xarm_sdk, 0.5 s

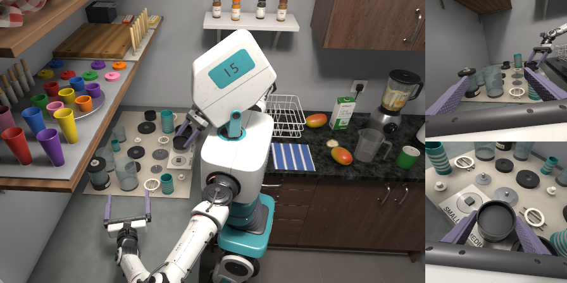R 411 -334 70, 44 57 -69, 79 -61 0, 85. L 423 172 188, 47 -88 0, -88 -47 0, 128. Base. Camera -104 815 1105, 22 -74 -64, -96 -29 1
right.set_servo_cartesian([410.7, -333.9, 70.3, -179.9, -46.3, 52.0])
right.set_gripper_position(566)
left.set_servo_cartesian([422.5, 171.8, 187.8, -76.6, -89.8, -165.4])
left.set_gripper_position(850)
base.move(0.0, 0.0, 0.0)

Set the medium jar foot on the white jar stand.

right.set_servo_cartesian([410.6, -334.1, 58.0, -179.8, -46.3, 51.8])
right.set_gripper_position(529)
left.set_servo_cartesian([422.5, 171.8, 187.9, -74.5, -89.8, -167.6])
base.move(0.0, 0.1, 0.0)
